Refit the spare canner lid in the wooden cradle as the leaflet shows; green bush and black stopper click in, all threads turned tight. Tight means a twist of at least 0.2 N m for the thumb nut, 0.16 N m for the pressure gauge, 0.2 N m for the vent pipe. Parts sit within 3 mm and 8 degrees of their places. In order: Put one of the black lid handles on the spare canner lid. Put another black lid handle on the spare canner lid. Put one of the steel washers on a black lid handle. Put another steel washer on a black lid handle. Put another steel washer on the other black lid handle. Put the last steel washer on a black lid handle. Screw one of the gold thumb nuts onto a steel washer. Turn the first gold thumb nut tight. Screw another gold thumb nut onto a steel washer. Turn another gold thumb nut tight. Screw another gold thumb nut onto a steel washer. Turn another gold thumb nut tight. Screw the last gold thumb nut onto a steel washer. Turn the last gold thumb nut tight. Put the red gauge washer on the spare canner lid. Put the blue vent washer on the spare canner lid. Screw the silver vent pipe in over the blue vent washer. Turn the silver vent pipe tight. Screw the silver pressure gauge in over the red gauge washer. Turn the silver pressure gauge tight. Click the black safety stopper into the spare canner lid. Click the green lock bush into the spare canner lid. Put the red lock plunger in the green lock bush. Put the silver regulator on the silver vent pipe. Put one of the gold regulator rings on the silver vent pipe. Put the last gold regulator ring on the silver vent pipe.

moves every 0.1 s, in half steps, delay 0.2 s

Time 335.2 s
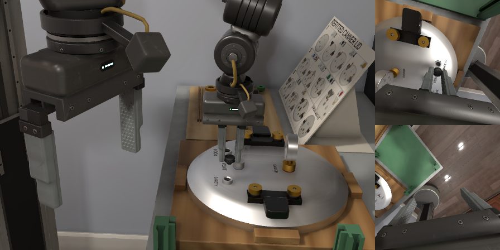C526 R475563345500600500449500414110e422472326 L520613440500600500400500506020e538514490

L499518498
L498534497
L498540497
L498532497
L499518498
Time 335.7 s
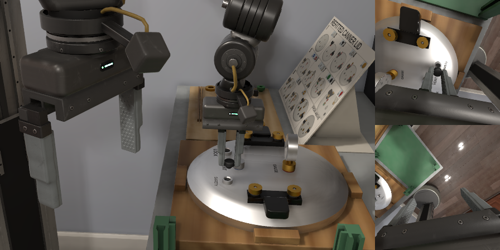C526 R475563345500600500449500414110e422472326 L520618440499600500400499506019e536517489

hold
hold
hold
hold
L500502500
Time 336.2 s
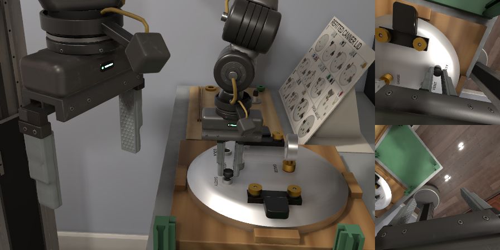C526 R475563345500600500449500414110e422472326 L520620440500600500400500506020e536518489

L500506500
L498508501
L500508500
L500508500
L500508500
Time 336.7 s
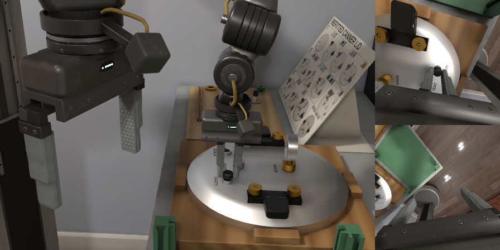C526 R475563345500600500449500414110e422472326 L520622440500600500400500506020e535519489

L500508500
hold
L500500500
hold
hold
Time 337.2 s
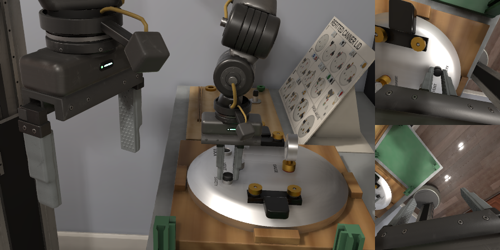C526 R475563345500600500449500414110e422472326 L520623440500600500400500506019e535520489

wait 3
L500504500
L500508500
L500512500
L500516500
L500518500500500500500
